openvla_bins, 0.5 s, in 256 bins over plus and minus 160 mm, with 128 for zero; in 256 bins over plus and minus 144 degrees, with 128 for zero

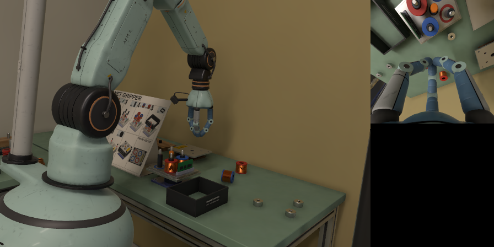R 46 31 1236, -4 97 23, 27 -21 94, 2, tips 0 -8 147, 8 5 147, -8 5 147. Base. Camera 472, 5 -98 -22

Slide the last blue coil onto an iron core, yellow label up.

128 128 128 128 128 128 89 128 114 128 139 135 128 116 135 128 128 128 128
